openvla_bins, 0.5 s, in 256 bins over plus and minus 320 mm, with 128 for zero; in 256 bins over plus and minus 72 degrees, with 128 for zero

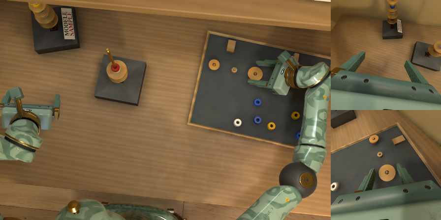R 292 -120 1159, -64 -16 75, 42 -89 17, 59. L -350 -32 960, -17 -51 84, 97 6 24, 110. Base. Camera 1154, 0 -19 -98

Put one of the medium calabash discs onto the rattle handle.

128 129 132 127 129 128 94 128 128 128 128 128 128 255 128 128 128
